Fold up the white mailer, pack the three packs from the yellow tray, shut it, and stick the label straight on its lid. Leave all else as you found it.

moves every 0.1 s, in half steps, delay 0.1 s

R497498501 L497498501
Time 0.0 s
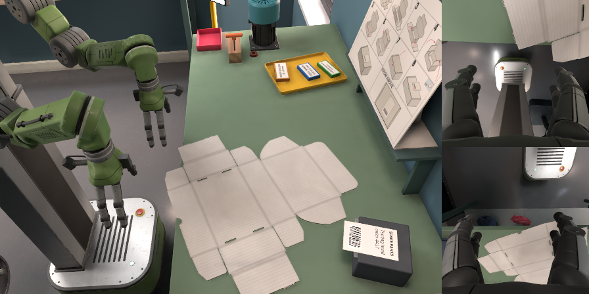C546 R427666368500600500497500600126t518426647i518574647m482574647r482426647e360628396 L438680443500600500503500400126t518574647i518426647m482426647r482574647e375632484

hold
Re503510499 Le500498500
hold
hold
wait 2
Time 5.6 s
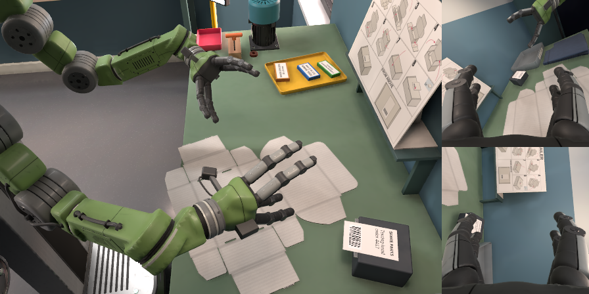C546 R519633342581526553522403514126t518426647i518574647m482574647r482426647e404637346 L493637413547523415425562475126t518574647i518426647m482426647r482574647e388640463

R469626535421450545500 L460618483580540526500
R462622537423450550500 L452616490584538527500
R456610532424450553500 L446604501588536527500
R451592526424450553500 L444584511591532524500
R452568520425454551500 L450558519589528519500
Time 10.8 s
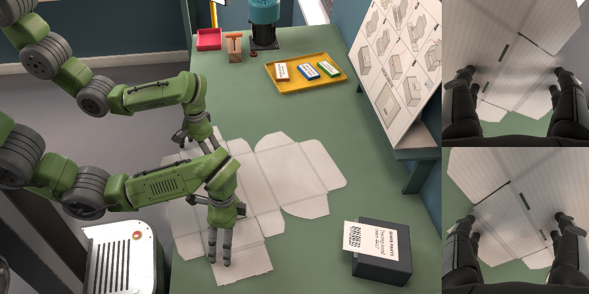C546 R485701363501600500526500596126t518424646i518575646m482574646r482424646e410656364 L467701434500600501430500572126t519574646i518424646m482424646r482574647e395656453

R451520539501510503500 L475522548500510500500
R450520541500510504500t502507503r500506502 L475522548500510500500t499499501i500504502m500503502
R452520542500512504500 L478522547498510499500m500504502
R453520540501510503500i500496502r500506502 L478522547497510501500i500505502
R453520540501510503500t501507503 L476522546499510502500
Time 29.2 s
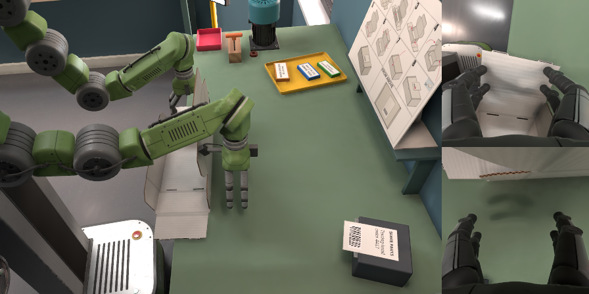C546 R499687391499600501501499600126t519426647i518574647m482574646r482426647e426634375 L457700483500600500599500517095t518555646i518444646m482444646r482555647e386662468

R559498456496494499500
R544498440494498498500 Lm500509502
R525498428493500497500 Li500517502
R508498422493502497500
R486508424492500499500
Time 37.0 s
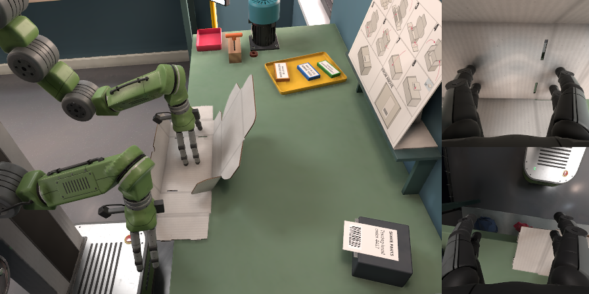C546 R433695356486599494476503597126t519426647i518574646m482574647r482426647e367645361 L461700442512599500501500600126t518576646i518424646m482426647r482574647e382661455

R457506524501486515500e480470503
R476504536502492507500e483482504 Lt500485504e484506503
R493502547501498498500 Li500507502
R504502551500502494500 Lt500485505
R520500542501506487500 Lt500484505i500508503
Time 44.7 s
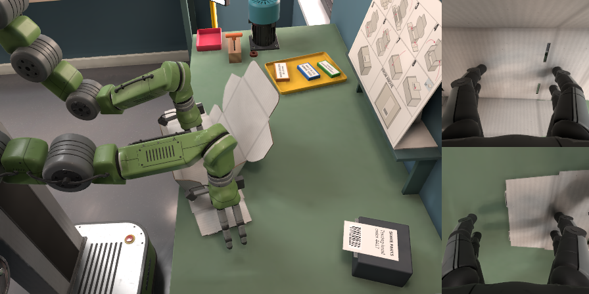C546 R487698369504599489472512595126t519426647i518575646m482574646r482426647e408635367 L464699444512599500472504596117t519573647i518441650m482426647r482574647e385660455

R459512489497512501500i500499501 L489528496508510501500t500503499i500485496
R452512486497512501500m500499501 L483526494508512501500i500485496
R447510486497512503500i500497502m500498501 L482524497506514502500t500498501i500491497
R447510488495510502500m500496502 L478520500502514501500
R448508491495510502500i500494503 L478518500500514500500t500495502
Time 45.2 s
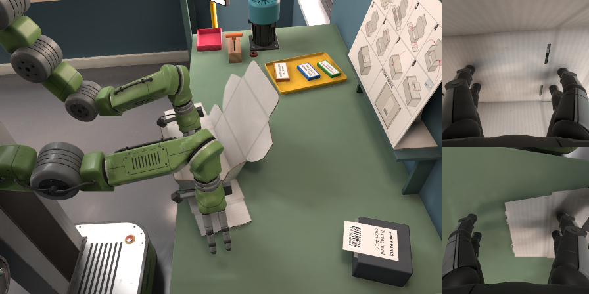C546 R477699366502599490483510598126t519426647i518578645m482577646r482426647e398639365 L463701443512599502481500598126t518579644i518421645m482426647r482574647e383661454

R448508491495510502500m500495502e458522497 L480518501500514500500t501494502i500501500
R448510491495512502500i500493503m500495502 L481518499500516500500t501493503i500502501
R448510491495512502500i500493502m500495502 L481518499500516500500t501493503i500504502
R447510493495510502500i500492502m500494502 L481518499497516501500t501493504i500505503
R450510492495510502500 L481518499497514501500t501492504i500507503
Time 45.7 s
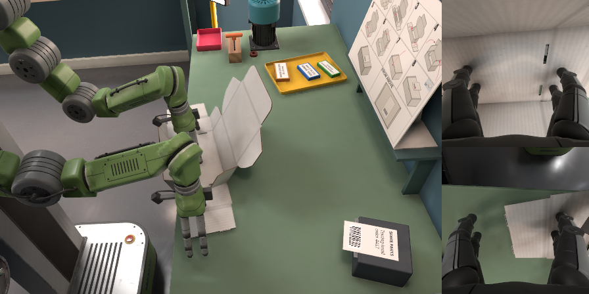C546 R466699365502599490495510599126t519426647i518576646m482575646r482426647e387643364 L460701442512599502493499600126t518578645i518420644m482426647r482574647e380662455

R460508493495508502500 L485518501498512499500t501491504i500508503
R470506495495504502500i500492503 L487520499498510499500t501490504i500509503
R486500497 L491520501i500510504
R499492497497498503500 L494520504497502501500t500489504i500511504
R498482495504498501500 L496522505t500488504i500512505
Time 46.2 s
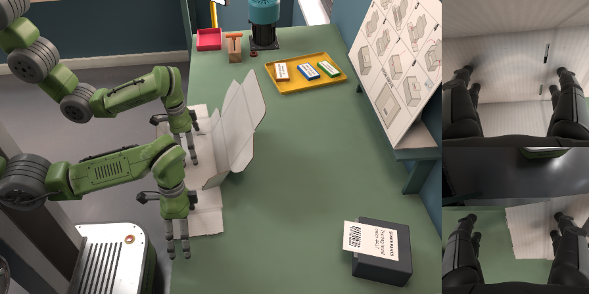C546 R459698364501599489500511599126t519426647i518572647m482573647r482426647e383643363 L459701441513599501499499600126t519578645i518421644m482426647r482574647e379663455

R489474494513498501500i500499501m500499500 L498522506t500487504i500513505
R485476494515498501500i500504499m500503499 L499522504t500486505i500514506
R487480495513498501500i500505499 L499522504498500499500i500515506
R493490497i500504499 Lt499485505i500516506
Ri500502499 Lt499484505i500517506
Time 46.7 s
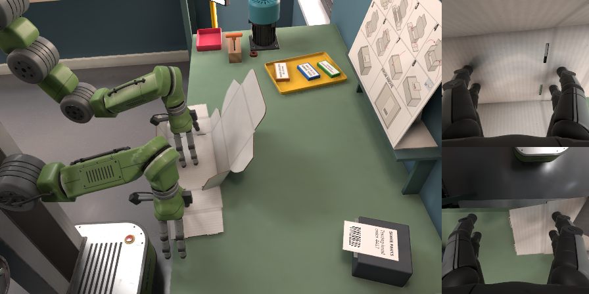C546 R456693362501600500498500600126t519426647i518573648m482573647r482426647e380641361 L459701442512599501498499600126t519578645i518421644m482426647r482574647e380663455

Li500519507
Lt498483505i500520507
Lt498482505i500521507
L499522504497500503500i500522507
L499520502496502509500t499481506i500523508
L499518502497502514500i500524508
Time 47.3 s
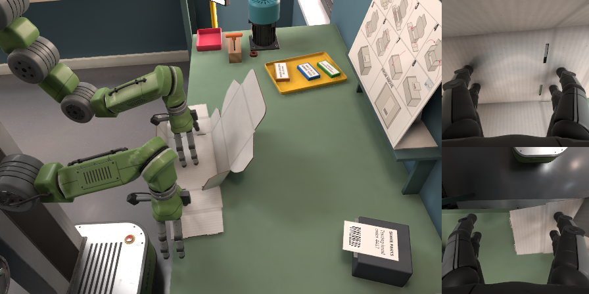C546 R456693362500600499498501600126t519426647i518574647m482573647r482426647e380641361 L459701441509600501498500600126t518577645i518422645m482426647r482574647e382662454

L497516501496504516500t499480506i500524507
L495516502496506511500i500524507
L491516501497510507500t499481506
L487518501499512504500t499482505
L485518501497514501500i500518505
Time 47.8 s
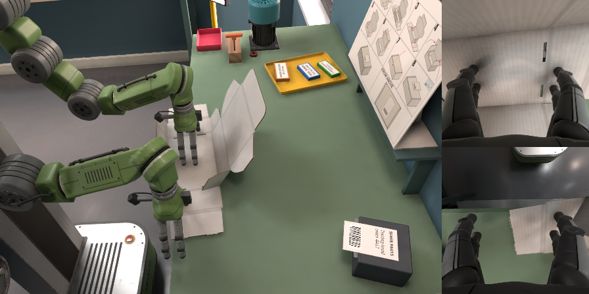C546 R456693362500600499498501600126t519426647i518574647m482573647r482426647e380641361 L459700441500600500502500600126t518572647i518430648m482426647r482575646e386660454

L482518502497514501500i500516504m500500499
L482520502497514501500t499485504i500514504r500499501
L485520501498512499500t499486504i500513503
Lt500487503i500511503r500499500
L491520501t500488503i500510502r500499500
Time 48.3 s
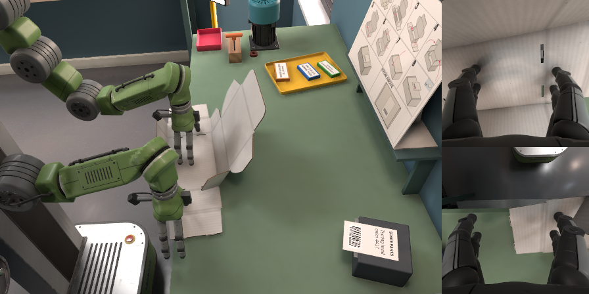C546 R456693362500600499498501600126t519426647i518574647m482573647r482426647e380641361 L457700441501600499509501600123t518571648i518432649m482426646r482575647e385660454

L495520502499502502500t500489503i500508502
L497520501i500507502m500500501
L497520501t500490503i500506502
L497520501498500499500t499491503i500505502
Lt499492502i500504501
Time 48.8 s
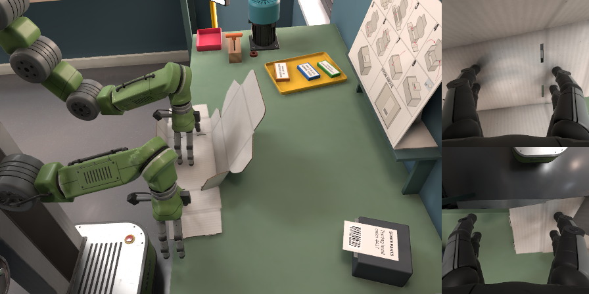C546 R456693362500600499498501600126t519426647i518574647m482573647r482426647e380641361 L458700441500600499509501600124t519571648i518431648m482426647r482574646e386660454

Lt499493503i500503502
Lt499494502i500502501
Li500501501
L496514500t499495501i500500501
L496508499t499496501i500499500
L493500491498500499500t499497501i500498499
L488492476498498499500t499498501i500497499
L481490450501492498500i500496498
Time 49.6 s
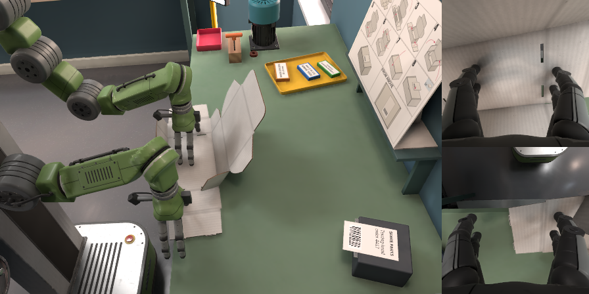C546 R456693362500600499498501600126t519426647i518574647m482573647r482426647e380641361 L457700440499600499508501600124t518571648i518431649m482426647r482574646e385660453

L474490428501488498500t501500500i500496498
L467496423500488500500t501504499
L467498436500490500500t501504498
L466500459t500503499
L468500483
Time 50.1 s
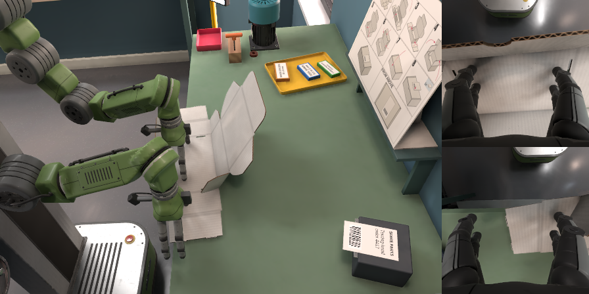C546 R456693362500600499498501600126t519426647i518574647m482573647r482426647e380641361 L450699423500600500499500600126t518573647i518426647m482426647r482574646e381660449

L472500496
L477500500
L495498507500500500500
L515500516501500498500
L534500539500500494500
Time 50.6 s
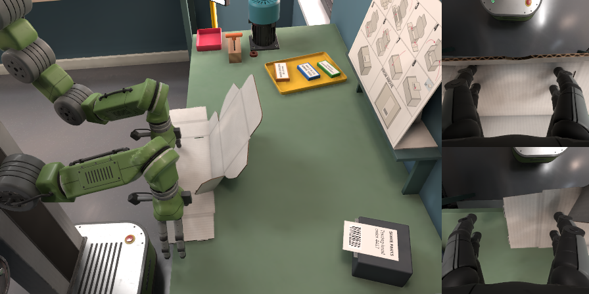C546 R456693362500600499498501600126t519426647i518574647m482573647r482426647e380641361 L446699423500600500499500600126t518574647i518426646m482426647r482574646e378660450

L547498563500500489500
L548498576499500487500
L543502578501500485500
L529512558502500488500
L516520532501500492500
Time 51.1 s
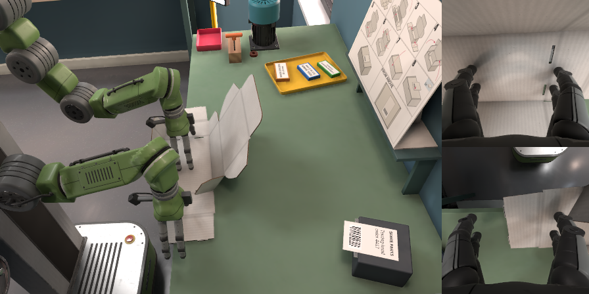C546 R456693362500600499498501600126t519426647i518574647m482573647r482426647e380641361 L458699439510600500499500600126t518574647i518426646m482426647r482574646e380662454

L504522512
L498526506
hold
Lt499500500
Li500502501
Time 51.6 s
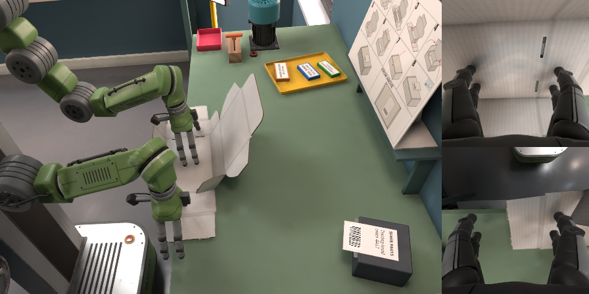C546 R455693362500600500498500600126t519426647i518574647m482573647r482426647e380641361 L459700442512599501499499600126t519574647i518425646m482426647r482574646e380662455

L497526503
Li500503502
Rt500495498i500505498m500505498r500495498
Rt500486491i500514492m500515492r500486492 Li500504502
Rt500478485i500523486m500523486r500478486 Li500504502
